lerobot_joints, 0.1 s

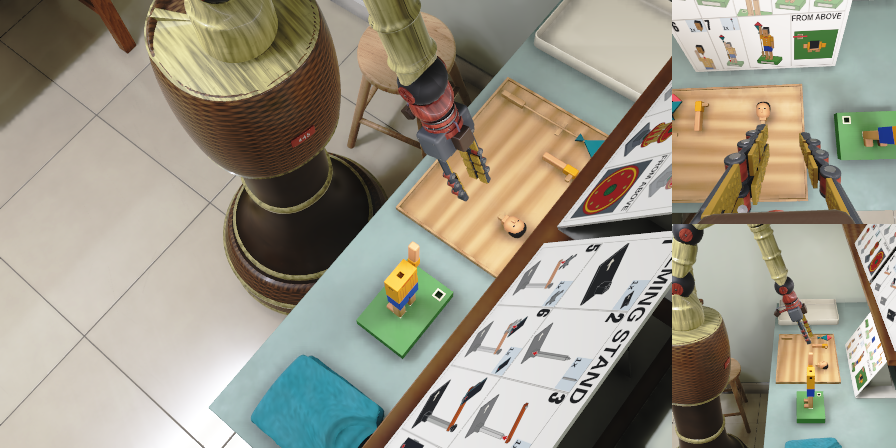R joints -18 19 25 117 10 -3 -5, 535 167 236, 34 11 -93, 24 -97 -2, 39. Torso joints 381. Base. Camera 1010 -303 1541, -39 16 -91, 59 80 -12
{"j1.pos": -18.5, "j2.pos": 18.7, "j3.pos": 25.4, "j4.pos": 117.5, "j5.pos": 9.7, "j6.pos": -2.9, "j7.pos": -4.9, "grip.pos": 30, "t1.pos": 381.2, "forward.pos": 0.0, "left.pos": 0.0, "turn_left.pos": 0.0}

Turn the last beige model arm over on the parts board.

{"j1.pos": -19.8, "j2.pos": 26.6, "j3.pos": 13.9, "j4.pos": 121.7, "j5.pos": 14.1, "j6.pos": -1.4, "j7.pos": -7.9, "grip.pos": 30, "t1.pos": 381.2, "forward.pos": 0.1, "left.pos": 0.1, "turn_left.pos": 0.0}
